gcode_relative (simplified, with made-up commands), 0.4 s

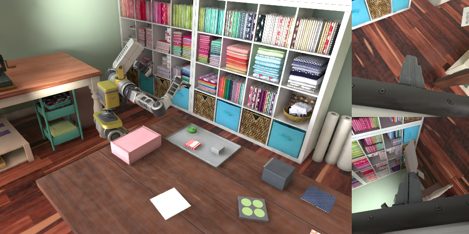R 422 -237 204, 52 73 -45, -26 -37 -89, 0. L 413 58 151, 65 -45 -62, -56 -83 0, 0. Base. Camera -657 -1780 962, 50 72 -49, 83 -56 2

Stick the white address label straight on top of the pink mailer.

T1 G91 G1 X0.0 Y0.0 Z0.0 A0.0 B0.0 C0.0 S0.5
T2 G91 G1 X-0.2 Y-0.6 Z-0.3 A0.0 B0.0 C0.0 S0.3
M100 (base) -10.3 1.4 -12.9
